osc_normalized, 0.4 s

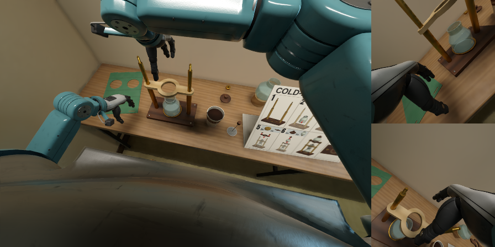R 461 158 1062, 0 0 -100, 99 -11 0, 96, tips 15 -12 123, 21 102 125, 4 106 125. L 362 340 852, 0 0 -100, -99 11 0, 77, tips 15 -1 125, 21 -92 125, 4 -92 126. Base. Camera 127 12 1347, 43 9 -90, 20 -98 0

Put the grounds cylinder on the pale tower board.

[0.000, -0.168, 0.049, 0.000, 0.000, 0.000, -1.00, 0.000, 0.000, 0.000, 0.000, 0.000, 0.000, 0.000, 0.000, 0.000, 0.000, 0.000, 0.000, 0.000, 0.000, 0.000, -0.59, 0.000, 0.000, 0.000, 0.000, 0.000, 0.000, 0.000, 0.000, 0.000, 0.000, 0.000, 0.000]
